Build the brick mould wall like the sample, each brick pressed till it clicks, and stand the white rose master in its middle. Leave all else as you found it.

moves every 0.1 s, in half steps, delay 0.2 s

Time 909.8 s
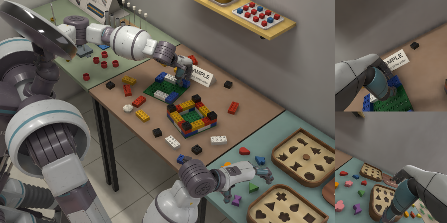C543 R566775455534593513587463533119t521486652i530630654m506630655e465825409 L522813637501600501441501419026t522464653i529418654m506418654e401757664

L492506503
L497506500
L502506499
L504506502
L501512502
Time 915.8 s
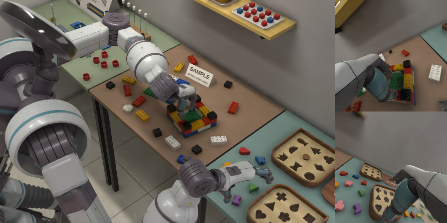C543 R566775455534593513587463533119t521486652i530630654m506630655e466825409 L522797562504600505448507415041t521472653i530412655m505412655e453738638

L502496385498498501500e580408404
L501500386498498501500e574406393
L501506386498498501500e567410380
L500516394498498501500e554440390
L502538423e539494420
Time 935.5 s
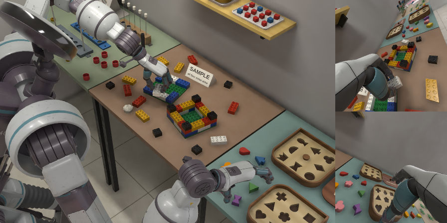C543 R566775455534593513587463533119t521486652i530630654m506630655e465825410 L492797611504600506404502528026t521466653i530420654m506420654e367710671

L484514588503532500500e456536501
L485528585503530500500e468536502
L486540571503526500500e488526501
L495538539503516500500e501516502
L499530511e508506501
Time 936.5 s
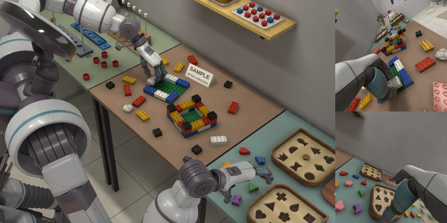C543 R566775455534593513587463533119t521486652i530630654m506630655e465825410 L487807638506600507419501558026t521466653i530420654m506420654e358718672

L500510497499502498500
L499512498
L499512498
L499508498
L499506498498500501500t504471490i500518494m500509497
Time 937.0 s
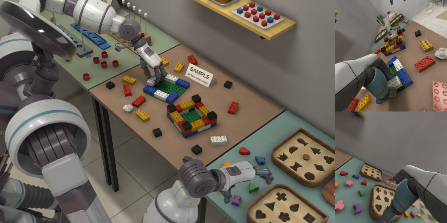C543 R566775455534593513587463533119t521486652i530630654m506630655e465825410 L487809637507600507419502559026t521466653i530420654m506420654e358718672

L500506500494500505500
L502508503489500509500
L504510505490500507500
L502512503495500504500
hold
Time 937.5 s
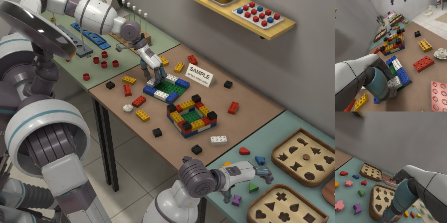C543 R566775455534593513587463533119t521486652i530630654m506630655e465825410 L487811637503600501419502559026t522466653i530420654m506420654e361719672

L500502500
hold
hold
L500502500497502500500
L500504500496502498500
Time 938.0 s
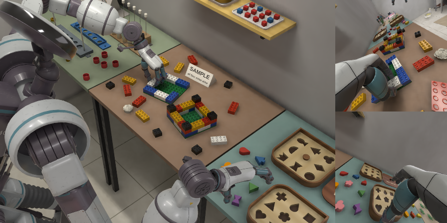C543 R566775455534593513587463533119t521486652i530630654m506630655e465825410 L487812638502600500419502559026t522466653i530420654m506420654e361720672

L498506501
L497506502
L500504500
L502506499
L502512499
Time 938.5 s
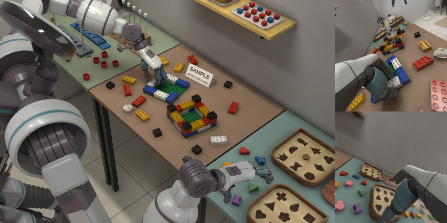C543 R566775455534593513587463533119t521486652i530630654m506630655e465825410 L487813638503600499420503559026t522466653i530420654m506420654e361721672

L500520500
L500530500
L500540500t502472492i499519494m500510497e511504501
L498538501
L498534501
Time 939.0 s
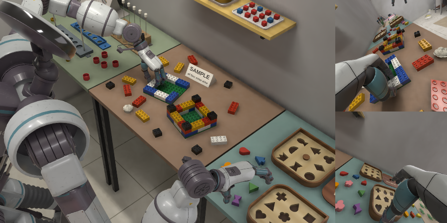C543 R565775455534593513587463533119t521486652i530630654m506630655e465825410 L487815637504600499420504559025t522466653i530421654m506421654e362721672

hold
hold
L498520501t502478494i500514496m500507498
L498508501t500493499i500505499m500502500
L500506503t500501500i500500499m500500499
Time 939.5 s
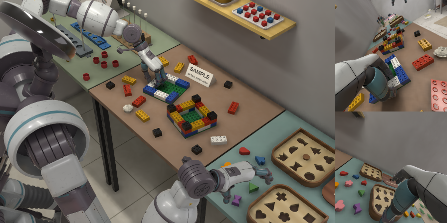C543 R565775454534593513587463533119t521486652i530630654m506630655e465825409 L487814637504600499420503559026t522467653i530421654m506421654e362721672

L498504501i500499500m500499500
Lt500501500
L500500500m500499500
L500490500t500503500i500498500m500497500
L503480498t500506500i500493500m500492500
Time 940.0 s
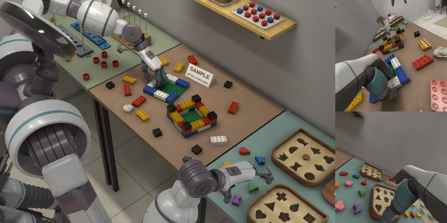C543 R566775455534593513587463533119t521486652i530630654m506630655e466825409 L487814637503600499420503559030t522469653i530419654m506419654e361721672

L512464486500504500500i500492500
L522456470500508500500t500502500i500495500e522482503
L541460446501514502500t500499500e551474501
L558472425501520502500e583472499
L569484412501524502500e603480496
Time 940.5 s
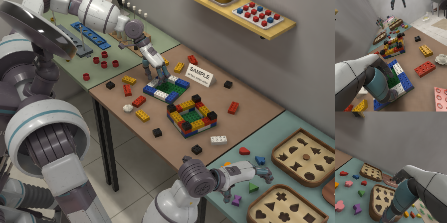C543 R566775455534593513587463533119t521486652i530630654m506630655e465825410 L492806631503600499423503564042t522474653i530412654m506411654e366717672

L572488410503524500500e611484490
L571490408503524500500e612482485
L569492409503524500500e613486479
L569490409501524502500e613494474
L569490409501524502500e610496469
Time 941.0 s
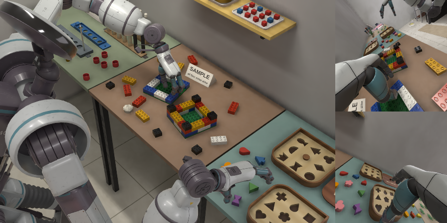C543 R566775455534593513587463533119t521486652i530630654m506630655e466825409 L510802607501600500439501579041t522473653i530412654m506411654e396712669

L571492408503524500500e610498463
L571492408503522500500e606500457
L571492408503522500500e608504450
L569490409503524500500e604504445
L569492409503524500500e602508439
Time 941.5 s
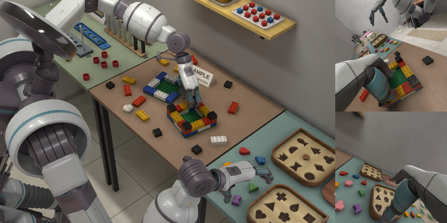C543 R566775455534593513587464533119t521486652i530630654m506630655e466825409 L527800585500600502456498590041t522473653i530412654m506411654e420712661

L569492409501524502500e600510433
L571490408501524502500e600512426
Re500502500 L568496408503524500500e593514421
L566504412503522500500e588516417
L563514421502520499500e581524418
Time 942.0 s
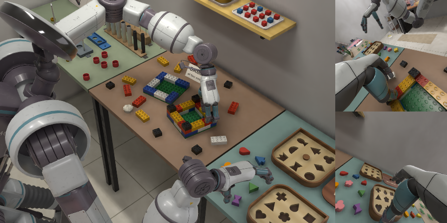C543 R566776455534593513587464533119t521486652i530630654m506630655e466826409 L546799558499600504479495598041t522473653i530412654m506411654e452715639

L538546448503514500500e553536441
L521554474502506499500e525534471
L506544495e508526491
L498536501e500520500
hold
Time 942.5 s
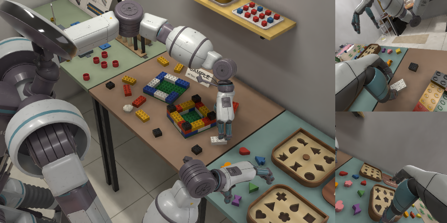C543 R566776455534593513587464533119t521486652i530630654m506630655e465825410 L556808546499600506490494599041t522473653i530412654m506411654e465723626

L500504500
hold
hold
L496502498500502500500
L491508495500504500500
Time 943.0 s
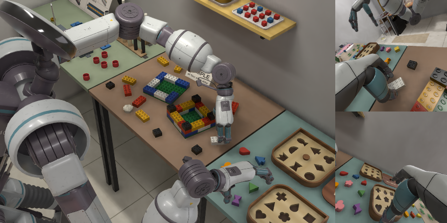C543 R566775455534593513587463533119t521486652i530630654m506630655e465825410 L556809546499600506490494599041t522473653i530412654m506411654e465723626

L494514495
L499516498
L500522500
L500528500t500498500i500501500m500501500
L500526500t500495500i500505500m500505500
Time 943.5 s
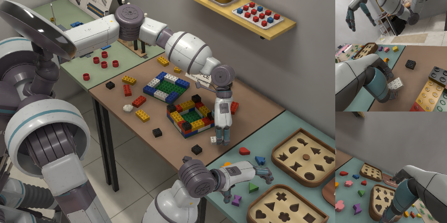C543 R566775455534593513587463533119t521486652i530630654m506630655e465825410 L555813545500600506491494599041t522473653i530412654m506411654e465726626

L500516500t500492500i500508500m500508500
Lt500489500i500510500m500510500
Lt499490500i500510500m500511500
L498502501t500492498i500505498m500501499
Lt502481494i500510496m500503497
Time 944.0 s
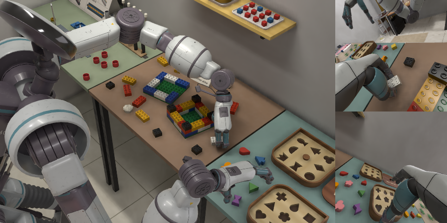C543 R566775455534593513587463533119t521486652i530630654m506630655e465825410 L555817545500600506491494599028t522467654i530418655m506418655e465728626

Lt503472490i500515494m501505496
Lt503474491
L502498499t502473491i499519494m501510497
L502488499t502474492e502486499
L500472500e500478503
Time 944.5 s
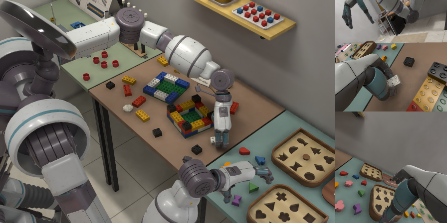C543 R566775455534593513587463533119t521486652i530630654m506630655e465825410 L555817546500600506491494599026t522464653i530418654m506417654e465728626

L500444500e496466505
L498420504500498500500e490454510
L486414528500490500500e470442530
L471432558502482499500e449448555
L460460586500474497500e428456573
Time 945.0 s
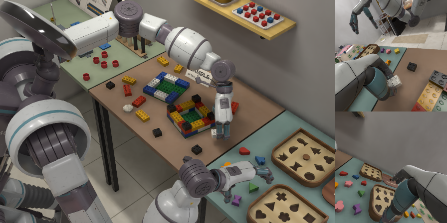C543 R566775455534593513587463533119t521486652i530630654m506630655e466825409 L555804546500600506490494599026t522465653i530419654m506418654e464721627

L451486601500470497500e418470578
L452494605500468497500e412468575
L451500603502468499500e408472568
L451498603500466497500e411478561
L449502605502468499500e407478556
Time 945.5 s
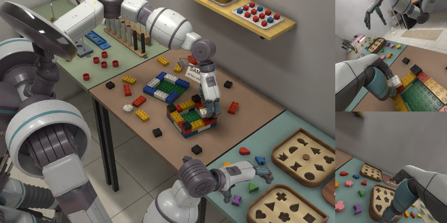C543 R566775455534593513587463533119t521486652i530630654m506630655e466826409 L543796570501600507465493593026t522465653i530419654m506418654e445710645

L449502605502468499500e411480548
L451500603502468499500e407476543
L451500603503468498500e411482538
L452498602502468496500e412480533
L452504602502468496500
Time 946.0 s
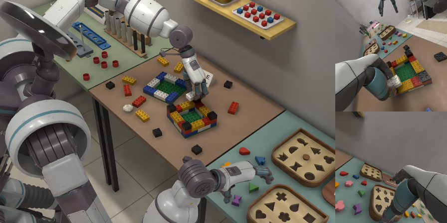C543 R566775455534593513587463533119t521486652i530630654m506630655e465825410 L529796601501600509436493577026t522465653i529419654m506418654e416703661

L453512599502468499500
L461532580502474499500t504473491m500509497e433524524
L474550558502482499500e458534517
L489550531e486528508
L497534510e500516503
